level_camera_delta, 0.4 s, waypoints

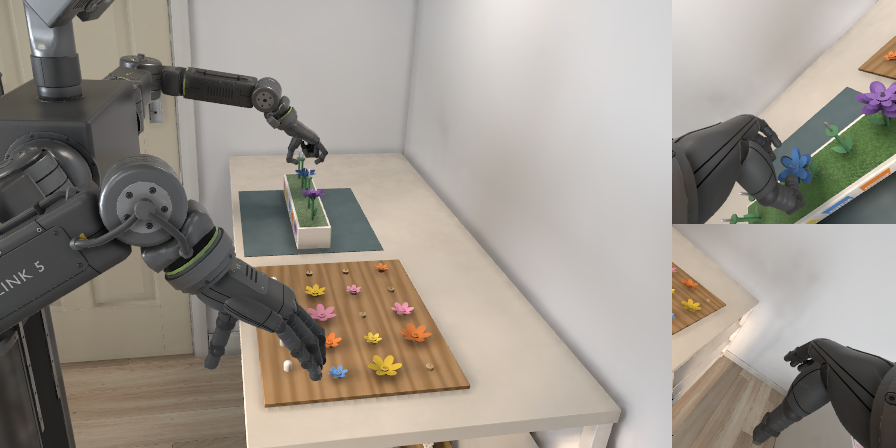R -57 375 482, 0 100 0, 100 0 8, 81, tips 13 -10 103, 18 89 104, 3 90 105, -11 90 102, -24 88 86. L -54 513 1445, 0 100 0, -98 0 -19, 25, tips 13 -13 90, 13 -66 92, 5 -36 62, -8 -34 56, -18 -33 50. Base. Camera 661, 2 42 91, 100 -4 0

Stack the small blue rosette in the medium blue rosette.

R500500500500500500500 L511460421500505500500t500500500i500500500m500500500r500501499l500500500 B500500500
